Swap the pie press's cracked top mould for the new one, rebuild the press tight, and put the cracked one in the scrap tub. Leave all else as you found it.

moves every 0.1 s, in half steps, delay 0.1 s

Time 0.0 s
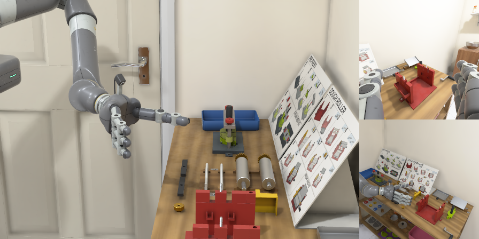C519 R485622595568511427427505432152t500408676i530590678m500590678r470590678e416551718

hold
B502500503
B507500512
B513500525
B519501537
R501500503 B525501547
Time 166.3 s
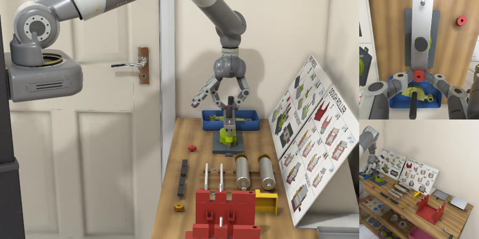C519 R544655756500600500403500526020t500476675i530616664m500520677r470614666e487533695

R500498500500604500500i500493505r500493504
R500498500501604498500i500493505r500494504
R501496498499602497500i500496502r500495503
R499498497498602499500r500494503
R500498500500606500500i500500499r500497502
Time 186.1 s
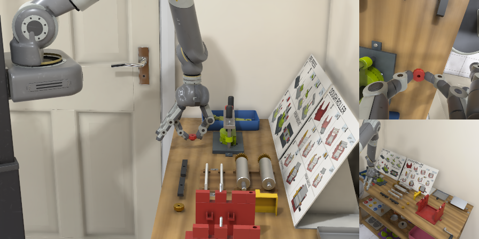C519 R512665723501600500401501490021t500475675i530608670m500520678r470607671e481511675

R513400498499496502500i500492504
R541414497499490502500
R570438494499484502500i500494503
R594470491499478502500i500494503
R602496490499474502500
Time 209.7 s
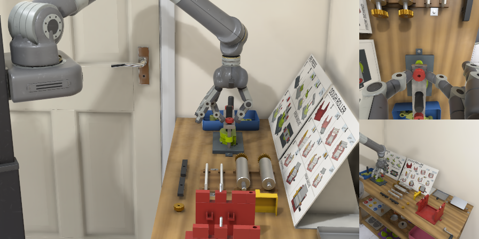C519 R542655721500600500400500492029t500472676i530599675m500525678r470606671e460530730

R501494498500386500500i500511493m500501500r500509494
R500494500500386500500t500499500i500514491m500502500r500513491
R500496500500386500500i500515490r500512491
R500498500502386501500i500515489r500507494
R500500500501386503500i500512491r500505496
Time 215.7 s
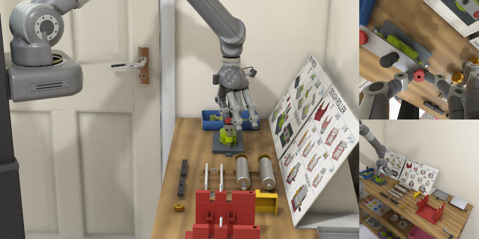C519 R542655721500600500529500404020t500477675i530599675m500520677r470597676e470519712

R498496499500614500500
R497496501500612500500
R497496501500612500500
R498496499500612500500
R497496501500614500500
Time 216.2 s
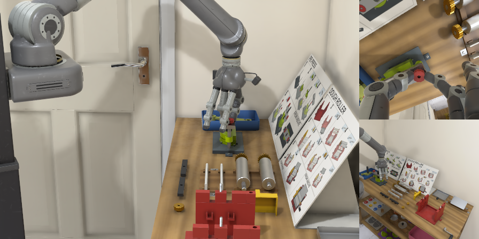C519 R542655721500600500428500431020t500477675i530599675m500520677r470597676e464526724

R497496501500614500500
R497496501500614500500
R497496501498610499500
R499496502498576499500
R499496504501530498500
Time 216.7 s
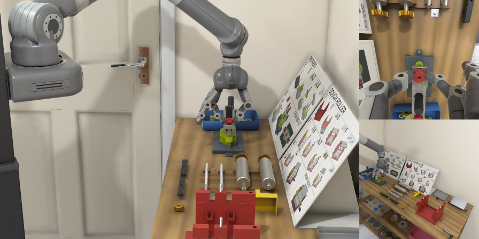C519 R542655720500600499402500521019t500478675i530599675m500520677r470597676e459535733

hold
hold
Rt500517493m500473488
Rt500503499m500495499
Rt500499500m500501500
Rt500498500m500502500
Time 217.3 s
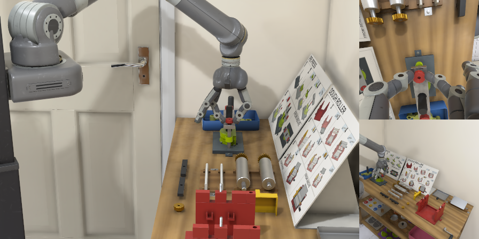C519 R542655720500600500403500523023t500476675i530599675m500522678r470597676e458535734

Rt500497499m500503499
Rt500494500i500505497m500506500r500505497
Rt500484500i500514491m500515500r500515491
Rt500478500i500515491m500520500r500520487
R501500498t500483500i500515490
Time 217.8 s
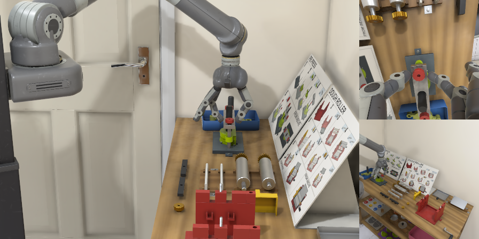C519 R542655721500600500403500523050t500462675i530610668m500536678r470610668e458535734

Rt500490500i500513490r500513490
Ri500508493m500504500r500509493
Ri500505495
Ri500505496r500503497
Ri500503497r500501499
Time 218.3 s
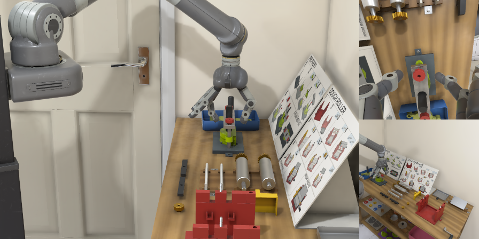C519 R542655721500600500403500523069t500453675i530620661m500545678r470624658e458535733

hold
Ri500505496
R500492500i500505496
R500472500
R496446499501496498500i500504497
R491424495502488494500
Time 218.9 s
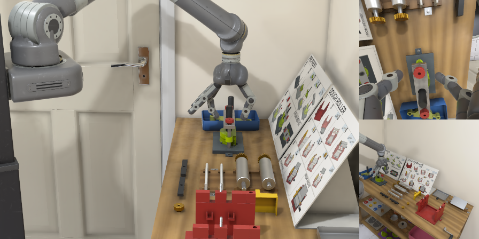C519 R542649720501600500402501521069t500453675i530624658m500545678r470625657e456530733

R482416492504472489500
R471430486505452479500
R463446485506440470500
R461454485503440467500
R461458483498442468500
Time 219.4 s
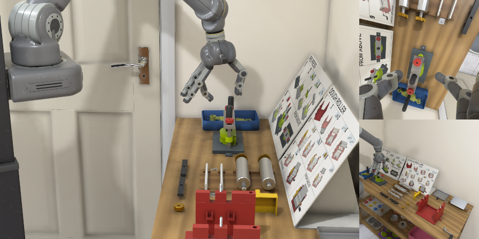C519 R534631717522597509405523478069t500453675i530624658m500545678r470625657e442503722

R465462484496446469500
R471466486493454470500
R476474490493464477500
R487486494496482488500
R499498497499496497500
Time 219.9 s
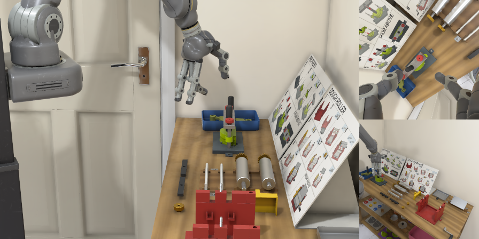C519 R528622714539590517428541444069t500453675i530624658m500545678r470625657e435486702

hold
hold
hold
hold
hold
